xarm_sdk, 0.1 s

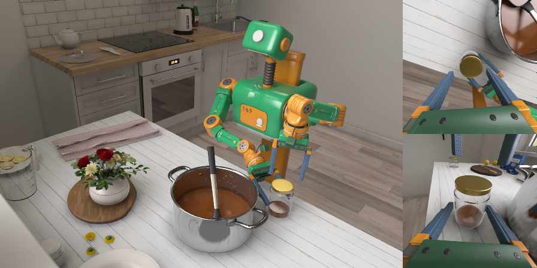R 377 299 45, 36 88 -31, 93 -37 1, 80. L 382 314 154, 0 -2 -100, 46 -89 2, 80. Camera 1197 712 742, -64 -60 -47, -70 72 3
right.set_servo_cartesian([377.1, 298.8, 44.8, 178.7, -71.9, 69.3])
right.set_gripper_position(850)
left.set_servo_cartesian([382.2, 314.4, 153.8, 179.0, 0.2, 27.3])
left.set_gripper_position(845)

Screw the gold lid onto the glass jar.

right.set_servo_cartesian([366.6, 272.8, 49.4, 179.1, -71.9, 69.0])
left.set_servo_cartesian([381.6, 313.4, 182.6, 179.0, 0.3, 27.3])
